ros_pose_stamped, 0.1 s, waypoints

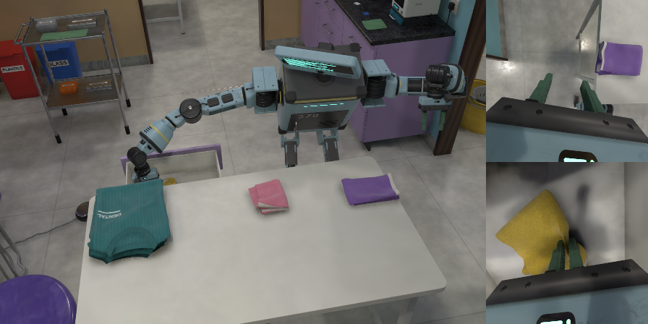R 316 -788 677, 14 18 -97, 9 -98 -17, 9. L 424 384 1028, 37 -3 -93, -9 -100 0, 55. Base. Camera 1879 -402 2172, -76 2 -65, 6 100 -5
right_pose: {position: {x: 0.3157, y: -0.7878, z: 0.6771}, orientation: {x: -0.993, y: -0.038, z: -0.073, w: 0.088}}
right_gripper: {position: 0.0093}
left_pose: {position: {x: 0.4238, y: 0.3842, z: 1.0281}, orientation: {x: 0.981, y: -0.044, z: 0.188, w: 0.009}}
left_gripper: {position: 0.0546}
base: {forward: 0.0000, left: 0.0000, turn_left: 0.000}

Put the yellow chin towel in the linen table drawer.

right_pose: {position: {x: 0.3158, y: -0.7884, z: 0.6758}, orientation: {x: -0.993, y: -0.037, z: -0.073, w: 0.089}}
right_gripper: {position: 0.0061}
left_pose: {position: {x: 0.4238, y: 0.3839, z: 1.0291}, orientation: {x: 0.981, y: -0.044, z: 0.189, w: 0.009}}
base: {forward: 0.0004, left: -0.0005, turn_left: 0.000}
